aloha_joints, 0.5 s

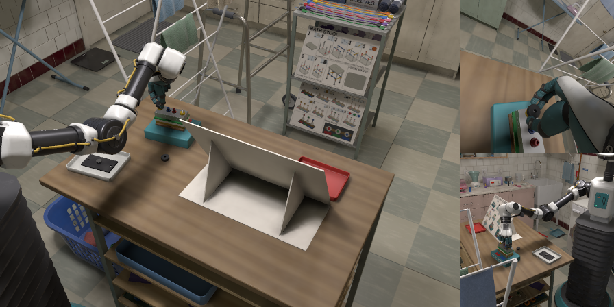R joints 54 26 62 46 -92 -47, 618 -380 130, 0 0 -100, 75 66 0, 22, tips 17 28 124, 24 65 125, 6 64 125, -9 41 58, -21 40 53. Torso joints 360. Base. Camera -614 -804 993, 75 11 -65, 14 -99 -1
[0.937, 0.452, 1.077, 0.811, -1.602, -0.827, 0.22, 0.017, 0.028, 0.124, 0.024, 0.065, 0.125, 0.006, 0.064, 0.125, -0.009, 0.041, 0.058, -0.021, 0.040, 0.053, 0.360, 0.000, 0.000, 0.000]

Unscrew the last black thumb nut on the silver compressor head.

[0.766, 0.394, 1.370, 0.468, -1.492, -0.188, 0.30, 0.015, 0.024, 0.124, 0.024, 0.069, 0.125, 0.006, 0.069, 0.125, -0.009, 0.041, 0.060, -0.021, 0.040, 0.055, 0.360, 0.000, 0.000, 0.000]
